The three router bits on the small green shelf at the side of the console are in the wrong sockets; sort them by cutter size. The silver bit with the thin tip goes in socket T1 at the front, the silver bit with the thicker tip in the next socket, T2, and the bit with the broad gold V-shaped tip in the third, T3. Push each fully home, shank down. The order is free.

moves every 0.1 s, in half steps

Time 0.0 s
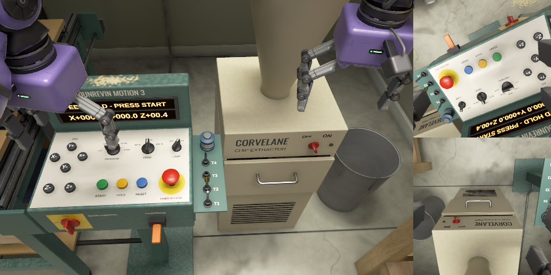C551 R561595350500600500402500519128e630549304 L445599332500600500402500519128e419575262

R500500500500500500468 L500500500500500500460
R496502499500502502500 L502502500500496498460
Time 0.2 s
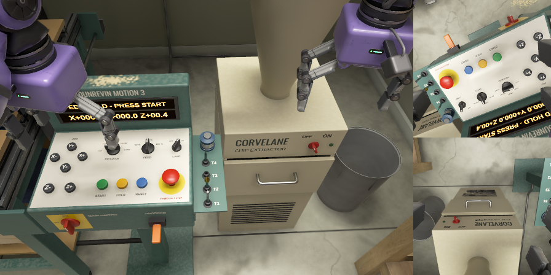C551 R561595350500600500402500519128e630549304 L445599332500600500402500519128e419575262

R492506498499506506500 L507506504501492496460
R484514496499514512500 L516512508500482494500
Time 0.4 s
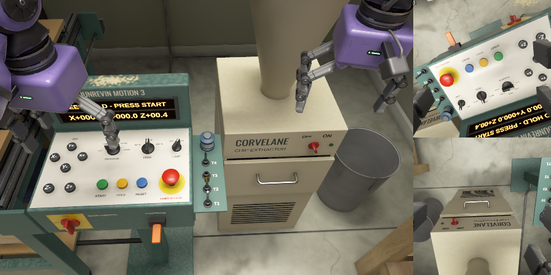C551 R560596350497600500403497522118e630550304 L446600333502600501401502514113e419575262

R475520494499522520500 L526518511499470489460
R463528491495530528500 L537526516498458483460
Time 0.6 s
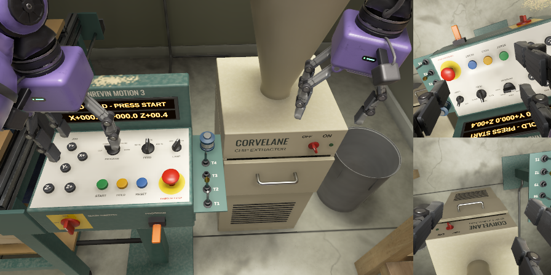C551 R557599349489599500406489532096e633551304 L450602334507600500400507501088e419575262

R454538486491538535500 L545532519495448478468
R446542484488544540500 L550536523492442475500
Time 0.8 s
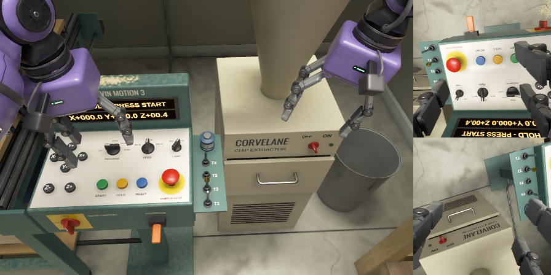C551 R553602347479598499411481542096e637555304 L454605336513599500402513486088e419575262

R444544486483546543500e542538498 L554538524490438475500
R442544485479544542500 L556540522486436474500e497514503
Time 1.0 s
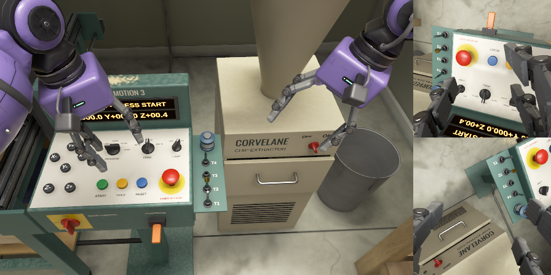C551 R545608346460592498428470562096e641559304 L461610339524597500412522457057e419576263

R442544483477542544500 L556540522484436473500e498516508
R440544483472542545500 L553538526482438473500
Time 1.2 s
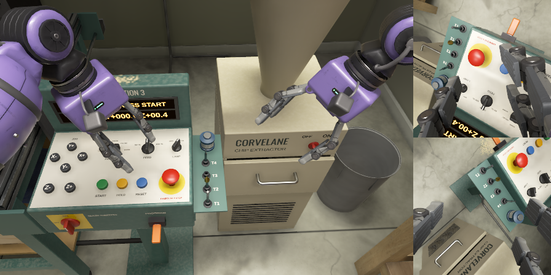C551 R538613344446584498444466575096e645563304 L467615342534594501428527436056e419577264

R444544486468540544500 L554538524478440472500
R444542486466536543500 L556538524474442473500
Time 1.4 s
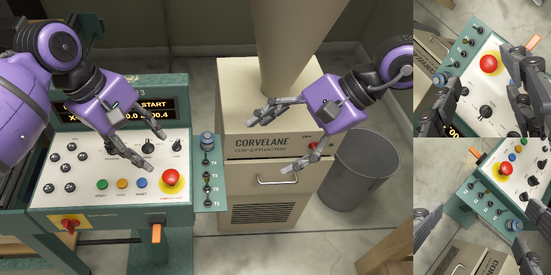C551 R534617342436577497457467584096e648570305 L472618344541591501442527423056e419578265

R442544483465534543500 L556538524472442472500
R442544485461530542500 L556538524469444474500
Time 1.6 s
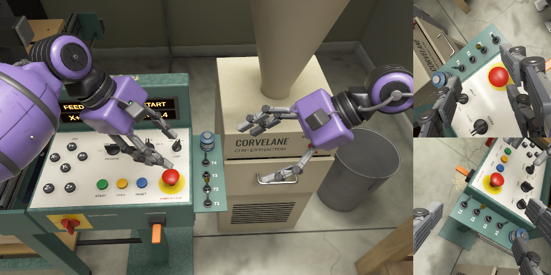C551 R526622340422562497477476594096e650577306 L479623347552586502469521407056e419578266

R444542486461526540500 L554538522469448474500e502508515
R445540488466522535500 L553536519473456477500e503512519
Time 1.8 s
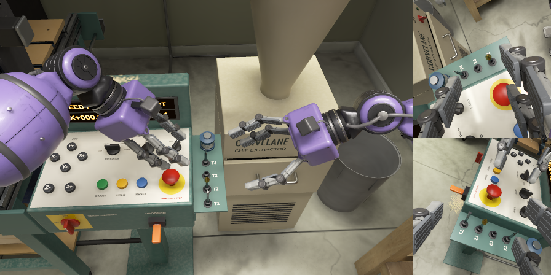C551 R520627339414550496488487598096e650585307 L485627349559581502488511401056e420578268

R445536488472516528500 L553532518476466482500
R449530491479510519500 L551528511483478487500
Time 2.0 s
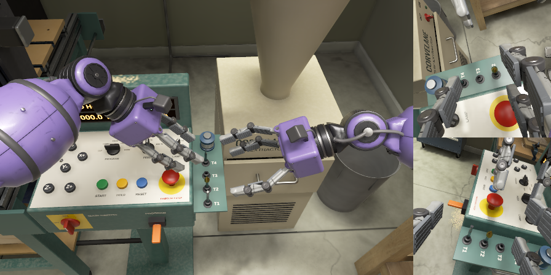C551 R514630338409541496494496600096e649593309 L491631351564577502500503400056e421579271

R454526495486506513500 L546522507490488491500
R458522496494502507500 L540518504497494495500
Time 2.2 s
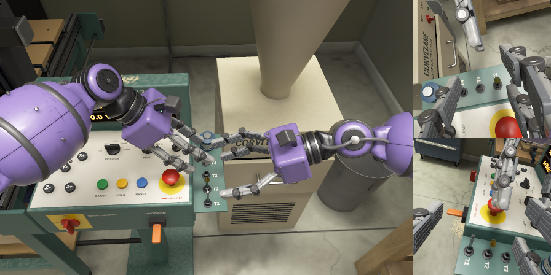C551 R509633337407538496496500600096e646598311 L496633352566575502504500400056e421579273

R462518497 L539516502
R466514498 L535514501
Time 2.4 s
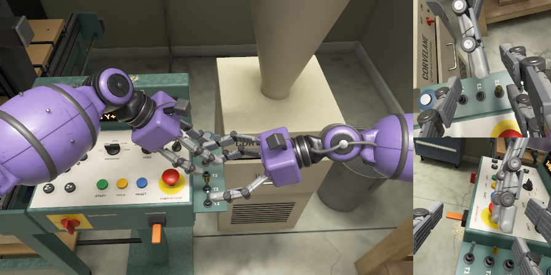C551 R506634337407537496496500600096e642600313 L499634352566575502504500400056e422578275

R469512499 L529512501
R478508499 L522510501500500500500
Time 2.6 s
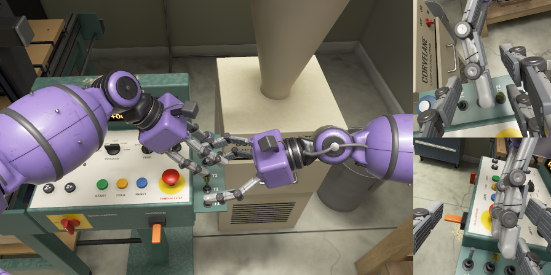C551 R502636337407537496496500600096e639600315 L503636352566575502504500400056e423578276

R485506500 L516506502
R494504500 L508502500
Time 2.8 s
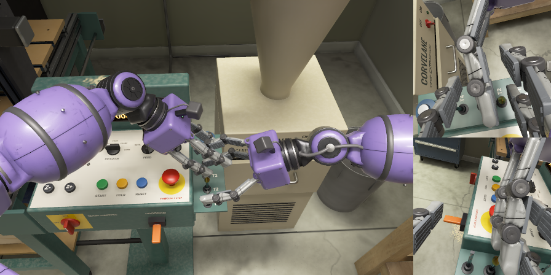C551 R501637337407537496496500600096e638600315 L504636352566575502504500400056e424578277

hold
R498500500
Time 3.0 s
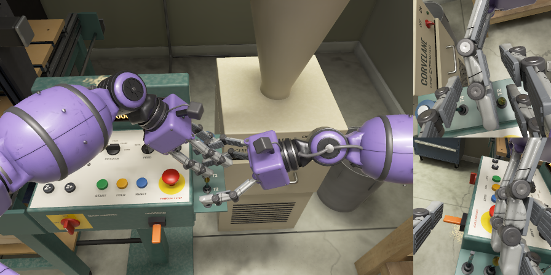C551 R500637337407537496496500600096e637600316 L504636352566575503504500400056e424578277

Re498490501
R500500500
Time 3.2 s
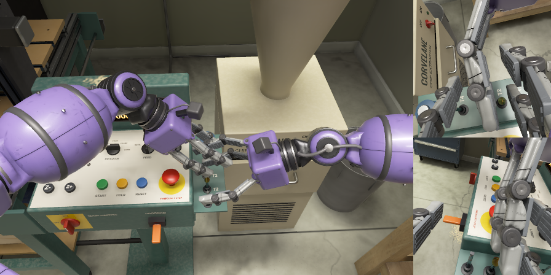C551 R500637337407537496496500600096e637599316 L504636352566575503504500400056e424578277

hold
hold
R500504502 L500506498
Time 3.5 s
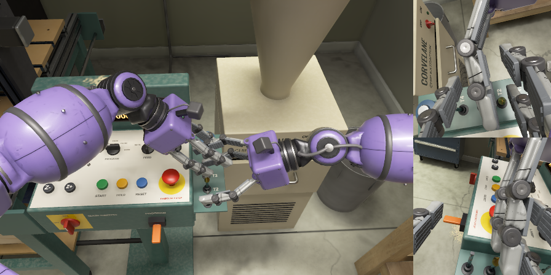C551 R500637337407537496496500600096e637598316 L504636352566575503504500400056e424578277

R499512504 L499512496
R500524502 L499524496
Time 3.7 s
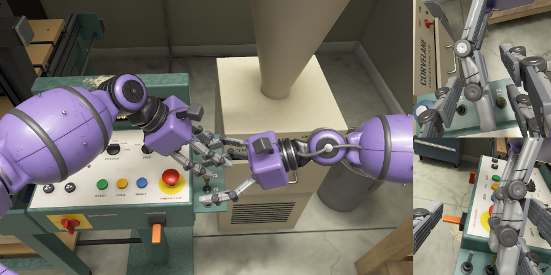C551 R500638337407537496496500600096e637599316 L504638351566575503504500400056e423578277

R502536500 L501534496
R502542500 L500542498
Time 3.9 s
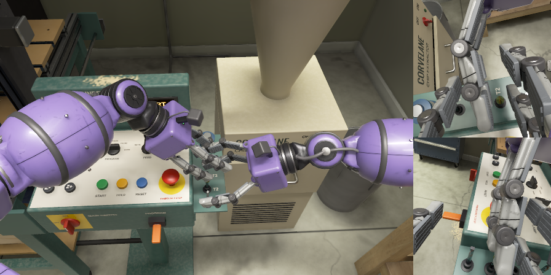C551 R500641337407538496496500600096e637602316 L504641351566575503504500400056e423579277

R500544502 L500544500
R499538498 L500536502
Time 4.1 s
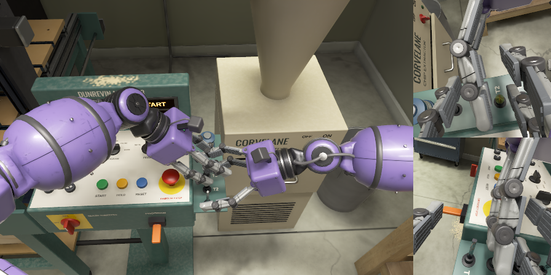C551 R500646337407537496496500600096e637606316 L504646351566575503504500400056e424579278

R500526492 L500526506
R500514485498500500500 L499514512502500500500
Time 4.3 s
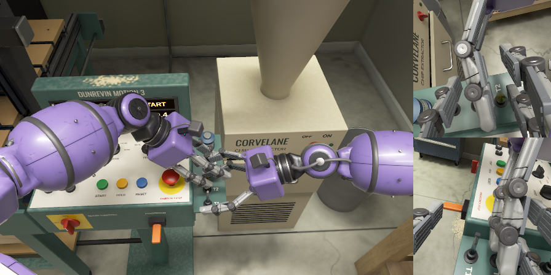C551 R500649337407537496496500600096e637608315 L505649352566575503504500400056e424579280

R498508483496498499500 L498504516504500501500
R497506481 L498498518506498500500
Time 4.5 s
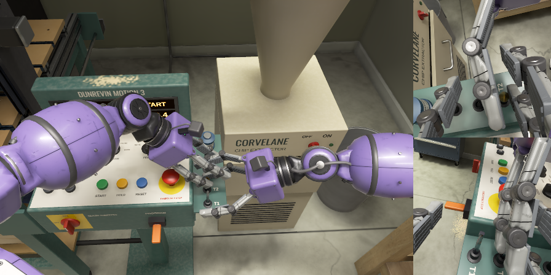C551 R500650336407537496496501600098e637609315 L505650353566575503504500400057e425579280

R498506477494496499500 L497498520508498500500
R498506477
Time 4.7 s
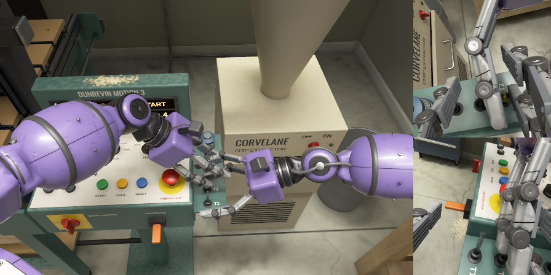C551 R500650336407537496496500600099e637609315 L504650353566575503504501400059e425579280

R498506477
R498506477494496499507 L498498518
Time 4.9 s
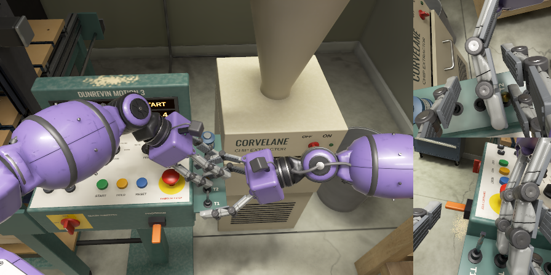C551 R500650335407537496496500600099e637609315 L505650353566575503504501400059e425579280

R498506477492496498500 L498496518508500500507
hold
